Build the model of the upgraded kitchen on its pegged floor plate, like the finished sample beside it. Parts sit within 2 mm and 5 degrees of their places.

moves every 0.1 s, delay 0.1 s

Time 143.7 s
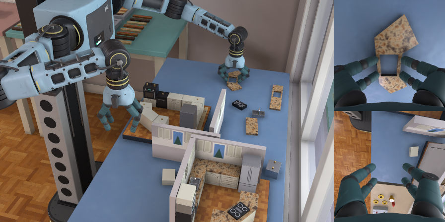C535 R467666470500600500599500488055t519464631i519536631m481536631r481464631e394622450 L574723621500600501598500480040t519528613i519472612m481472613r481529613e508647653

Lt500498499i500505498m500506498r500494498
hold
Lt500499499i500504498m500506497r500495497
Lt500497498i500505498r500496498
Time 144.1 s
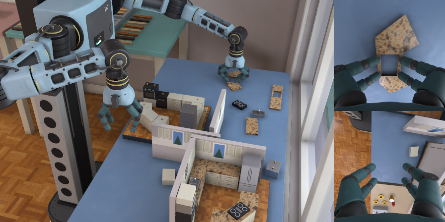C535 R467666470500600500599500488055t519464631i519536631m481536631r481464631e394622450 L574722621500600500598500480034t519526611i519475611m481475611r481525611e508647653

Li500505497m500505498r500496498
Lt500496498i500506497m500505498r500495498
Li500507497m500506497r500494498
Lt500495497i500508496m500507496r500493497
L499499500m500508496
L498491500
L496479497
L486466488500498500500
L475459477499496500500
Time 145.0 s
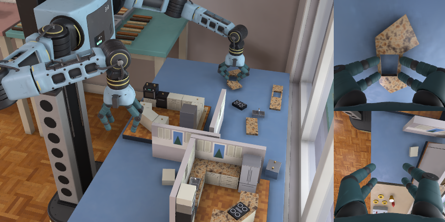C535 R468666470500600500599500488055t519464631i519536631m481536631r481464631e394622450 L574719621500600501598500480034t519525611i519475611m481475611r481525611e508646655

L462460464499493500500
L452464456500490501500
L447468450500488501500
L445470448500486501500
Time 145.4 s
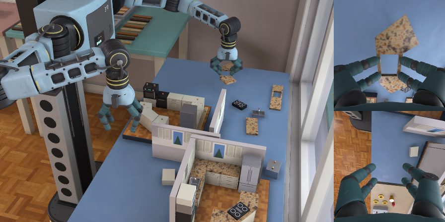C535 R467666470500600500599500488055t519464631i519536631m481536631r481464631e394622450 L563707611501600500599499487034t519525610i519475611m481475611r481525611e506642661

L444471447500484501500
L443471447500483501500
L443472447499482501500
L443472447499481501500
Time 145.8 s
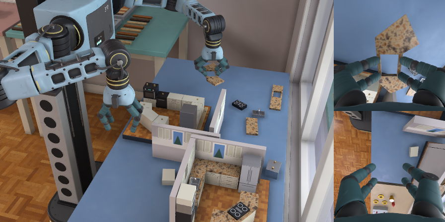C535 R467666470500600500599500488055t519464631i519536631m481536631r481464631e394622450 L545697593501600501600499505034t519525610i519475611m481475611r481525611e507641659

L443473446499480501500
L443474446500480501500
L443475446500480501500
L443475446500481501500e513494448
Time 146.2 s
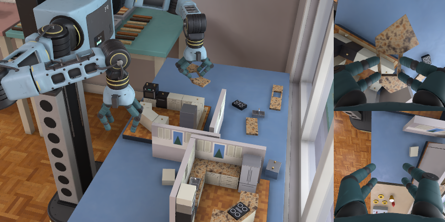C535 R467666470500600500599500488055t519464631i519536631m481536631r481464631e394622450 L524687573501600500595499530034t519525610i519475611m481475611r481525611e511641649

L443475447499482501500e511486445
L444477449499483501500e509477446
L449485454499485501500e505476449
L454496458500487501500
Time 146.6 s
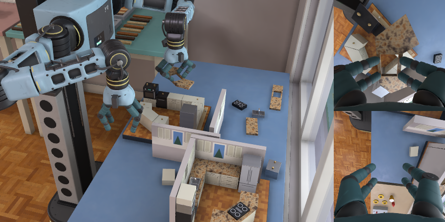C535 R467666470500600500599500488055t519464631i519536631m481536631r481464631e394623450 L506680554501600500587499549034t519525610i519475611m481475611r481525611e515638632

L456513460500489501500
L457529460499491501500
L461542464499493501500t500494497i500509495
L467549470499495500500
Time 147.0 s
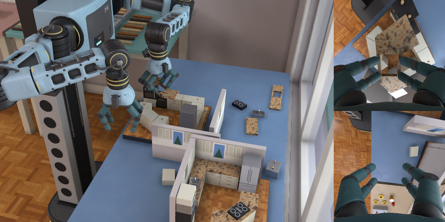C535 R467666470500600500599500488055t519464631i519536631m481536631r481464631e395623450 L491685541500600501580499560034t519525610i519475611m481475611r481525611e514636615

L478546481499497500500e486527479
L487538490e490524491
L494523497
L497512500
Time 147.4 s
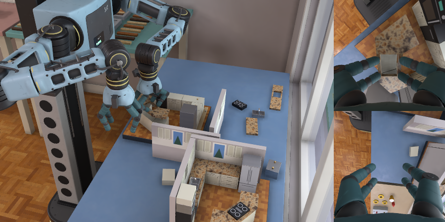C535 R467666470500600500599500488055t519464631i519536631m481536631r481464631e395622450 L484699534500600501578499563034t519525610i519475610m481475611r481525611e509644606

hold
R499499501
hold
hold
hold
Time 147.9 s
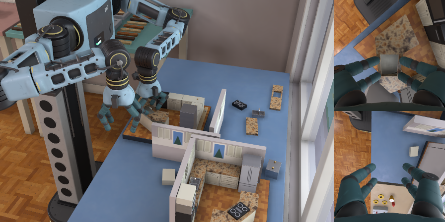C535 R467666470500600500599500488055t519464631i519536631m481536631r481464631e394623450 L484701534500600500578500563034t519525610i519475610m481475611r481525611e509645606

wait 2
L500501501
L500503500500499500500
L500505500
L500505501
L500505501
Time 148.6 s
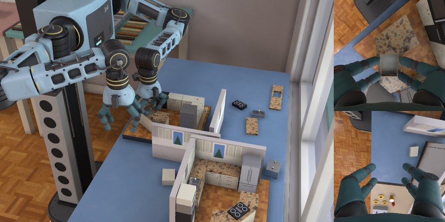C535 R467666470500600500599500488055t519464631i519536631m481536631r481464631e394623450 L484702533500600500577500563034t519525610i519475610m481475611r481525611e508646606

L500504501
L500504501
hold
Lr500494498
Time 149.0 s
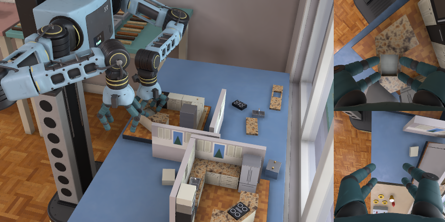C535 R467666470500600500599500488055t519464631i519536631m481536631r481464631e395623450 L484703533500600500577500563034t519525610i519475610m481475611r481525611e508647606

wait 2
L500500501t500497499i500505498m500504499r500497500
L500499501t500499500i500500501m500499500r500499500
L500498501t500501501i500499501m500499501r500501501
Lt500502502i500498502m500498502r500503502
L499497501
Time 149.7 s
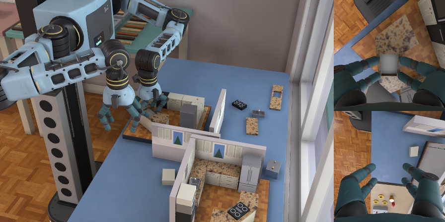C535 R467666470500600500599500488055t519464631i519536631m481536631r481464631e395623450 L484703533500600500577500563034t519525611i519475611m481474611r481525611e508646606

L499494502r500502501
L499483502t500501501i500499501m500499501
L499470501
L499456501t500501500i500499500m500499500r500501500
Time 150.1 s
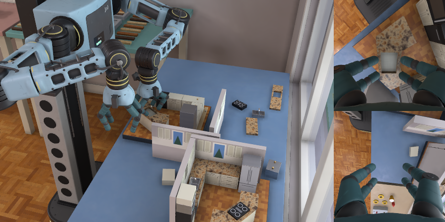C535 R467666470500600500599500488055t519464631i519536631m481536631r481464631e395623450 L484700534500600500577500563038t519528613i519473613m481473613r481527613e509646606

L499450501i500499500
L499462501
L499479501i500499500
hold
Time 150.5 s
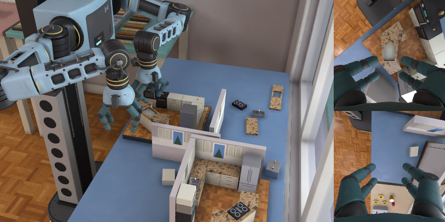C535 R467666470500600500599500488055t519464631i519536631m481536631r481464631e394623450 L484687533500600500577500563040t519528613i519472613m481472613r481528613e510640605

hold
hold
B501500500
B506503500
B517508500
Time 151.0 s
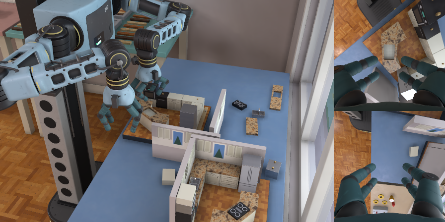C535 R467666470500600500599500488055t519464631i519536631m481536631r481464631e395623450 L484685533500600500577500563040t519528613i519472613m481472613r481528613e510639605

L502500502 B529514500
B539518500
B546521500
B551524500
